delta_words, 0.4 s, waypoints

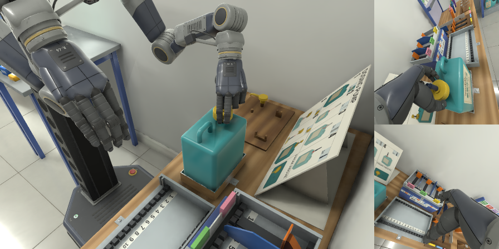R -162 296 358, 0 100 0, 74 0 -67, 96, tips 15 -12 123, 21 106 124, 4 106 125, -13 107 122, -28 104 102. L 73 473 593, 0 100 1, 7 -1 100, 59, tips 15 -10 124, 24 -84 125, 7 -84 125, -10 -40 63, -22 -39 57. Base. Camera 694, -3 66 75, 100 5 0

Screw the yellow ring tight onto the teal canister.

R right 0t500500500 L right 1 up 1 ccw 47 open 1t500500500i499500500m500500500r500500503l500500503 B500500500
